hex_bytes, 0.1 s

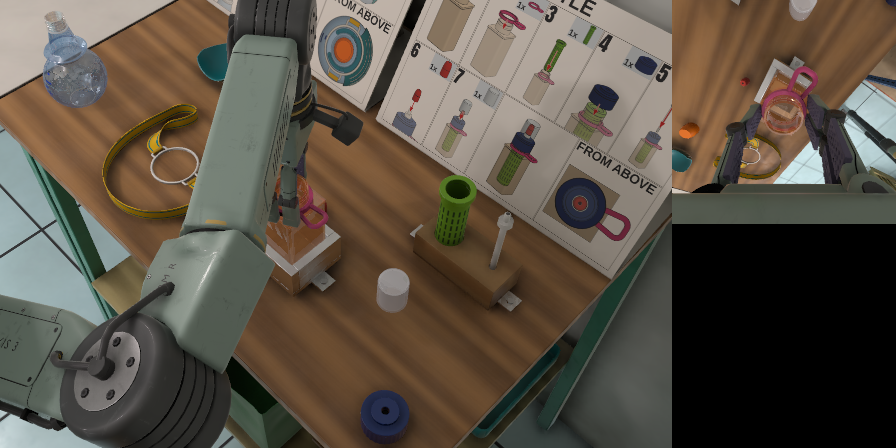R -57 719 588, 0 100 0, -27 0 -96, 57. Camera 863, 0 80 60, 100 0 0

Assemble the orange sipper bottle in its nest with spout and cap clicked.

8008008008008008006E9
